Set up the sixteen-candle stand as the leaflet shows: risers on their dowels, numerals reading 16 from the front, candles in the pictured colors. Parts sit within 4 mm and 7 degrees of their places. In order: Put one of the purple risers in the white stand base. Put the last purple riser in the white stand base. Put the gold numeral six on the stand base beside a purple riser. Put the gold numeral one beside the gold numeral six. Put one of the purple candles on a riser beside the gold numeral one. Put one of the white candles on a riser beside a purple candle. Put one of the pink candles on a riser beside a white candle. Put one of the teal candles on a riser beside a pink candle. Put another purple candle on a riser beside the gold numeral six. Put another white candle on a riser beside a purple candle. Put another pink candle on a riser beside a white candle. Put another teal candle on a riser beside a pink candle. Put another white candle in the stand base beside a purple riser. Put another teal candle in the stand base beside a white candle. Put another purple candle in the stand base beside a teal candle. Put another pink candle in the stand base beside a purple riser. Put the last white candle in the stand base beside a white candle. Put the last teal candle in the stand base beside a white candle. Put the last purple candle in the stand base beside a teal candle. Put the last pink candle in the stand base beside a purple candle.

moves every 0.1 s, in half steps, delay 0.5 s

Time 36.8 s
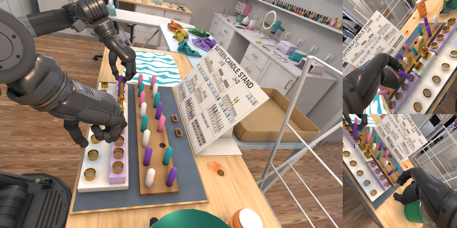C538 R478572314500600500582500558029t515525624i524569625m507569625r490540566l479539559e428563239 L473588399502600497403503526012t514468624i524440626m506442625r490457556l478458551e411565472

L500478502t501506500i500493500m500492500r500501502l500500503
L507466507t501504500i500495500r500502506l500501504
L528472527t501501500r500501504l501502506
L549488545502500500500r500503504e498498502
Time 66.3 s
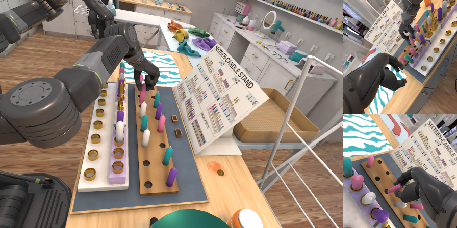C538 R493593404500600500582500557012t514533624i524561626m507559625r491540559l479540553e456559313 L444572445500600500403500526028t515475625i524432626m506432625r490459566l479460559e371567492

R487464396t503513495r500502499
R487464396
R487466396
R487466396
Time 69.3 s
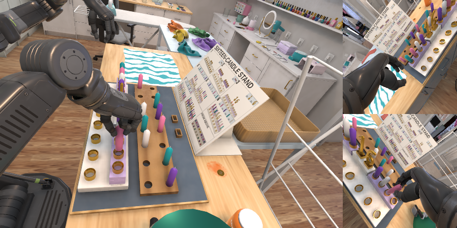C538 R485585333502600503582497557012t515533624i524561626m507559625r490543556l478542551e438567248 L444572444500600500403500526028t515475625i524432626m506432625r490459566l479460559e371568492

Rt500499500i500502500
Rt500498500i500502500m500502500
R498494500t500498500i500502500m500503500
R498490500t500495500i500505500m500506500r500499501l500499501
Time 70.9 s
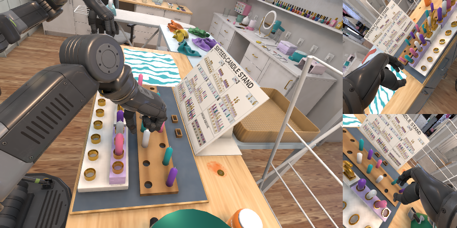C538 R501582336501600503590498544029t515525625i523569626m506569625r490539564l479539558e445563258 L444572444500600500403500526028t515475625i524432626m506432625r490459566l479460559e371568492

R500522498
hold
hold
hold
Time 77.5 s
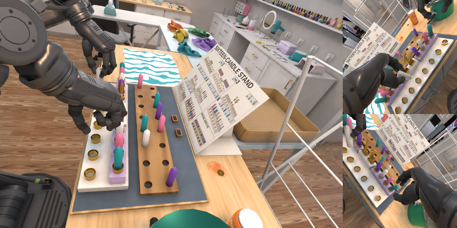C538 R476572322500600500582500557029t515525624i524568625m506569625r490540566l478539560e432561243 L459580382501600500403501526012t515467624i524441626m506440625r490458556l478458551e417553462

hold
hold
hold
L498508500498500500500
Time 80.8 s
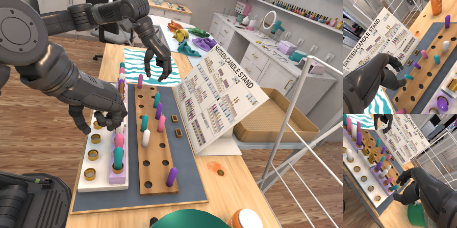C538 R476572322500600500582500557029t515525624i524568625m506569625r490540566l478539560e432561243 L503584406499600499403499526029t515475625i523431626m506431626r490460566l479461560e422561460

hold
L498498500
hold
hold
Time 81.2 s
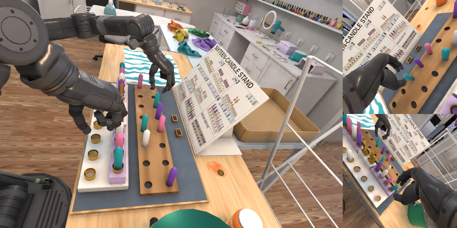C538 R476572322500600500582500557029t515525624i524568625m506569625r490540566l478539560e432561243 L508597409500600499403500526029t515475625i523431626m506431626r490460566l479461560e423569460

L498516500t500496500i500504500m500503500
L498534500502500500500t500490500i500510500m500509500
L498544502t500495500i500505500m500504500
L498536502t500493498i500504499m500504499r500500499l500500499
L498522502t500499499i500504499m500503499r500500501l499500500
Li500505500m500505500
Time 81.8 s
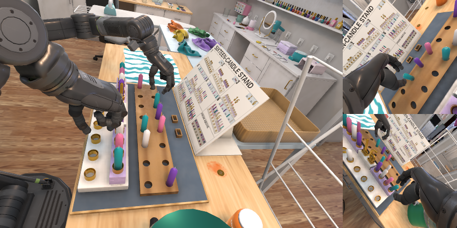C538 R476572322500600500582500557029t515525624i524568625m506569625r490540566l478539560e432561243 L508598409500600499403500526028t515475625i523432626m506431626r490460566l479461559e423570461

Lt500496499i500502499m500502499r499500500
L498496502t501489497i499502499m500502499r500500497l501499498
L498478502t502484495i499504498m500504497e500484498
L496452499t501486496r500500497l501499497e501472494
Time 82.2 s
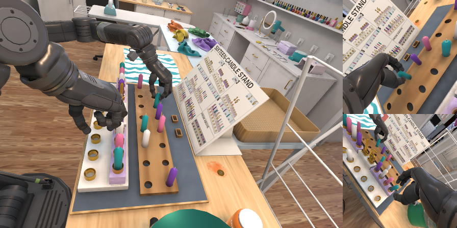C538 R476572322500600500582500557029t515525624i524568625m506569625r490540566l478539560e432561243 L508606409500600500403500526015t515468624i524439625m506437625r490460565l479461559e423574462

L496420499i499507498m500507497r500500497e504458487
L494398499r500500497l501500498
L480392497r500500497l500500498
L465394492i499506498r500500497l500500498
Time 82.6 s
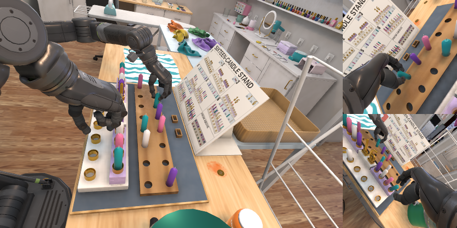C538 R476572322500600500582500557029t515525624i524568625m506569625r490540566l478539560e432561243 L508606409500600500403500526013t515467624i524439625m506438625r490460564l478461558e423574462

L443406488
L422422483m499506498r500499497l500499498e475460518
L404442482e467468527
L396460479e464476531
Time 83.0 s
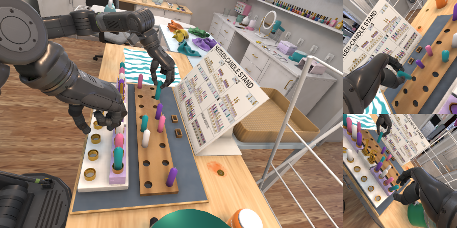C538 R476572322500600500582500557029t515525624i524568625m506569625r490540566l478539560e432561243 L506586409500600500403500526012t515466624i524440625m507438625r490460561l479460555e423563459

L392472478r500499499l500499498
L392476478
L392494478
L394512476r499499499
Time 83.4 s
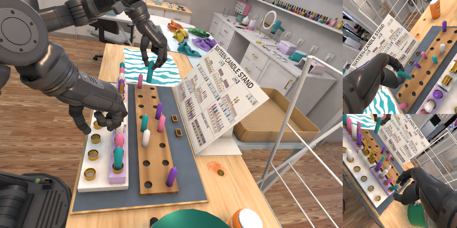C538 R476572322500600500582500557029t515525624i524568625m506569625r490540566l478539560e432561243 L494571406500600500403500526012t515466624i524440625m506438625r490460558l478459553e420557461

L414548482e475512528
L439580488e479526529
L466600494
L486600498
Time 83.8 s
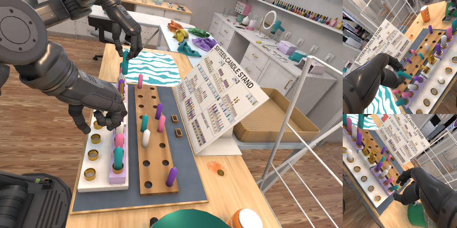C538 R476572322500600500582500557029t515525624i524568625m506569625r490540566l478539560e432561243 L473565401501600500403501526012t515466624i524440625m506438625r490458556l478458551e413553467

L496576499
L496552499
L496524499
hold
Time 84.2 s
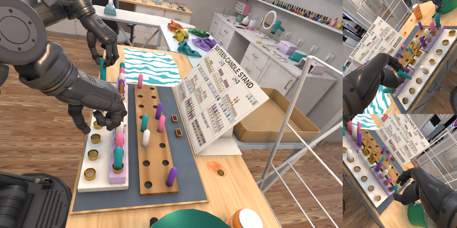C538 R476572322500600500582500557029t515525624i524568625m506569625r490540566l478539560e432561243 L457577397501600501403500526012t515466624i524440625m506438625r490458556l478458551e407555473

hold
L498498502
hold
L498502502498500498500
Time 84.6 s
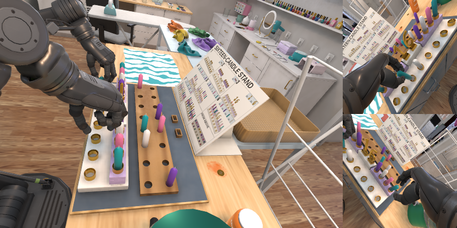C538 R476572322500600500582500557029t515525624i524568625m506569625r490540566l478539560e432561243 L456592397500600500403500526012t515466624i524440625m506438625r490458556l478458551e407563476

L496510499497500495500
L494518499
L496522501
L498524502t501494499i499503499m500503499
L498524500t500501500i500501500m500501500
L498518500i500499500m500499500
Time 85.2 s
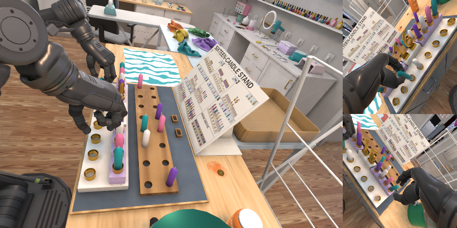C538 R476572322500600500582500557029t515525624i524568625m506569625r490540566l478539560e432561243 L456593397501600500403501526012t515466624i524440625m506438625r490458556l478458551e406564476

L498504500t500501500i500498500m500498500
Lt500501500i500497500m500497500
L498494500t500502500i500497500m500497500
L498484500t500506500i500494500m500495500r500500503l500501503
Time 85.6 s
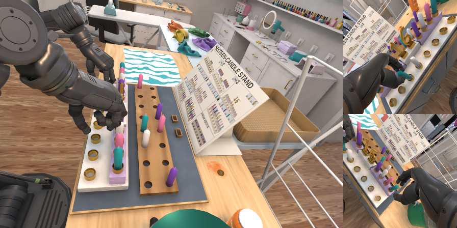C538 R476572322500600500582500557029t515525624i524568625m506569625r490540566l478539560e432561243 L456597397502600499403502526013t515466624i524440625m506438625r490458556l478458551e406567477

L498466502r500501503
L506442501r500502507l501502506e501470494
L518418499t500502500l500501503e509454481
L541416495r500500504l500500503
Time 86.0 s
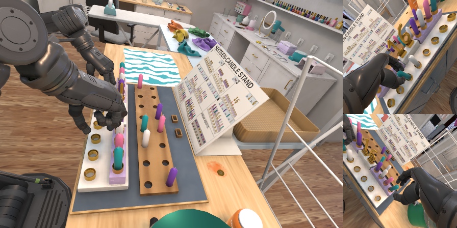C538 R476572322500600500582500557029t515525624i524568625m506569625r490540566l478539560e432561243 L456600397502600499403502526017t515468624i524438625m506436625r490458556l478458551e406568477

L570436492r500500502l500500502
L593466491r500500502
L601494491500500500500r500500502
L605512491l501500501
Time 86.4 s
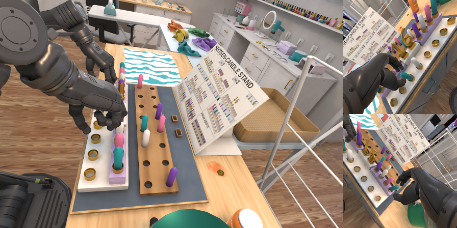C538 R476572322500600500582500557029t515525624i524568625m506569625r490540566l478539560e432561243 L456593397502600499403502526027t515474624i524432625m506431625r490459560l478459554e406565476

L603518491502500500500r500500501e542508454
L605520491e541506450
L605518491l500501501
L597530492
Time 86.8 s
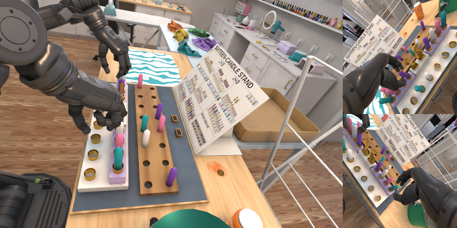C538 R476572322500600500582500557029t515525624i524568625m506569625r490540566l478539560e432561243 L470580395501600499403502526028t515475624i524432625m506431625r490460564l478460558e412559469

L582550493
L557558497
L528552501
L508534501500500498500
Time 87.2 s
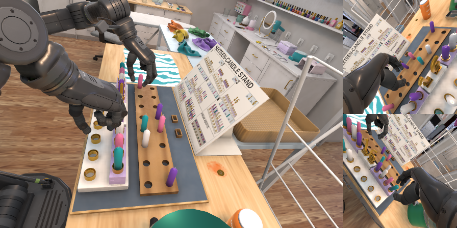C538 R476572322500600500582500557029t515525624i524568625m506569625r490540566l478539560e432561243 L492583393500600500403500526028t515475624i524432625m506431625r490460566l479460559e422560459

L500516502
hold
hold
hold
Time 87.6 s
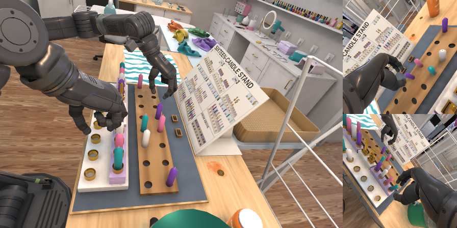C538 R476572322500600500582500557029t515525624i524568625m506569625r490540566l478539560e432561243 L510592392499600500403500526029t515475624i524432625m506431625r490460566l478461559e429565449

L498516502t500498500i500503500m500503500
L498534502t500492500i500508500m500508500e499512506
L497544504t500493500i500507500m501507500
L498536502t501495499i500502499m500502499r500500499l501500499
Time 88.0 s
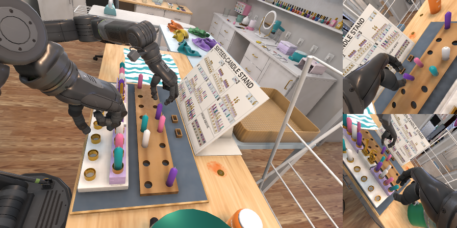C538 R476572322500600500582500557029t515525624i524568625m506569625r490540566l478539560e432561243 L511597392500600500403500526029t515475624i524432625m506431625r490460566l478461559e430567449

L496522501t501491497i499504498m500504498r500500497l501499498
Lt501487496i499506498m500506497l501500497
Li499507498m500506498r500500497l501500497
L498494502r500500497l501500498
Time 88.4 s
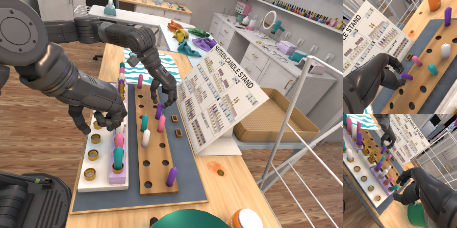C538 R476572322500600500582500557029t515525624i524568625m506569625r490540566l478539560e432561243 L511602392500600500403500526019t515470624i524436626m506436625r490460566l478461559e430569450

L498474502l501500498
L496448501r500500497l500500498
L485418506l500500498
L472402511500502500500
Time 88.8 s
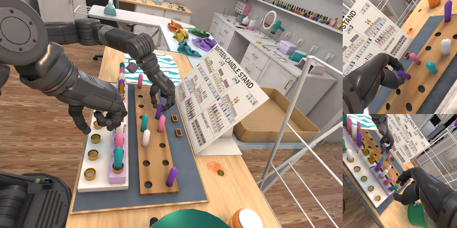C538 R476572322500600500582500557029t515525624i524568625m506569625r490540566l478539560e432561243 L511606392500600500403500526013t515466623i524438625m506438624r490460563l479461557e430571451

L450398518500504500500r500499497l500499498e481450517
L433408525500506500500e468456535
L415422532500508500500e460464548
L405438537500508502500
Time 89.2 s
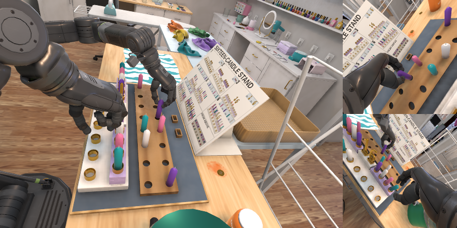C538 R476572322500600500582500557029t515525624i524568625m506569625r490540566l478539560e432561243 L510597392500600500403500526013t515466623i524439625m506438624r490460560l479461554e429567450

L398450538500508502500r500499499l500499499
L398452540500508502500
L396454539500510502500
L394456539500510500500r499498499
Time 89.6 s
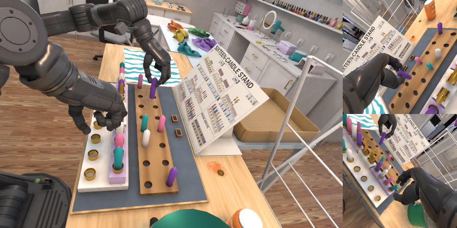C538 R476572322500600500582500557029t515525624i524568625m506569625r490540566l478539560e432561243 L500580395501600500404501529013t515466623i524439625m506438624r490459557l479460552e425560454

L394474539500510500500e437496550
L396498537500508502500
L418544529500508502500
L446584519
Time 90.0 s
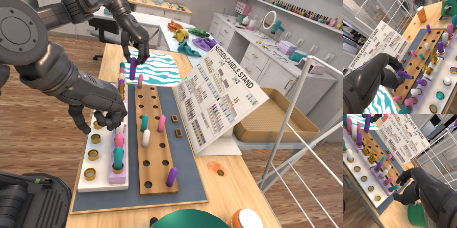C538 R476572322500600500582500557029t515525624i524568625m506569625r490540566l478539560e432561243 L479569403500600500406500535013t515466623i524439625m506438624r490458556l478459551e415556466

L476606510
L491606503
L498584500
L496554499
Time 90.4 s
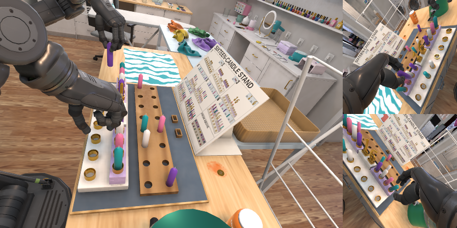C538 R476572322500600500582500557029t515525624i524568625m506569625r490540566l478539560e432561243 L458566410501600500409501541013t515466623i524439625m506438624r489457556l478459551e401556477

L496526499e491506505
hold
L498498500
hold
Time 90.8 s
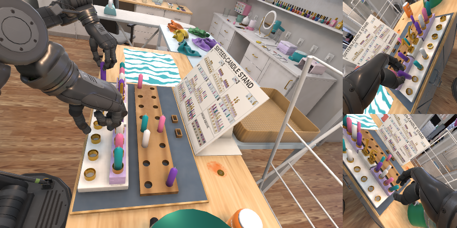C538 R476572322500600500582500557029t515525624i524568625m506569625r490540566l478539560e432561243 L453587412500600500409500542013t515466623i524439625m506438624r489457556l478459551e393567485

hold
hold
L496506499498500500500
L496516501496500499500
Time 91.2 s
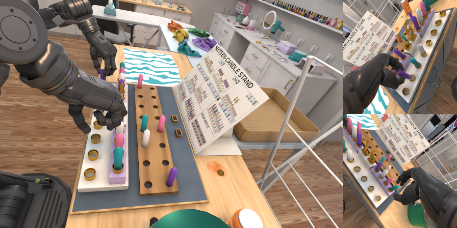C538 R476572322500600500582500557029t515525624i524568625m506569625r490540566l478539560e432561243 L453592412500600500409500542013t515466623i524439625m506438624r489457556l478459551e391570486

L496522501496500499500
L496524501t501492498i499504499
L498524500t500497500i500501500m500502500
L498522500t500501500i500499500m500499500
Lt500501500i500499500m500498500
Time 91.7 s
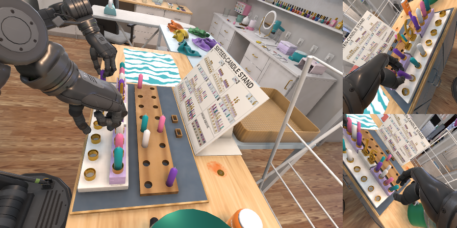C538 R476572322500600500582500557029t515525624i524568625m506569625r490540566l478539560e432561243 L453594412500600499409501542013t515466623i524439625m506438624r489457556l478459551e391570486

L498500500t500502500i500498500m500498500
L498496500t500502500i500497500m500497500
L498490500t500504500i500496500m500496500
L498472500t500504500r500502502l500501502
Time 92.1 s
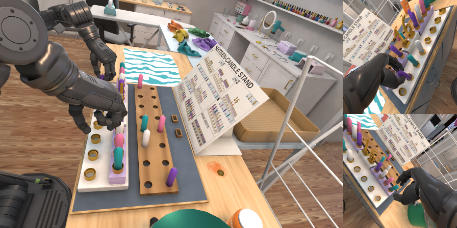C538 R476572322500600500582500557029t515525624i524568625m506569625r490540566l478539560e432561243 L453599412500600498409501542014t515467624i524438625m506438625r489457556l478459551e389573487

L500452502t500504500i500498500m500497500r500501504l500501503
L511428510t500503500i500498500r501503504l501503504
L525414520500496500500r500501506l501501505
L546424538502492500500r500501503
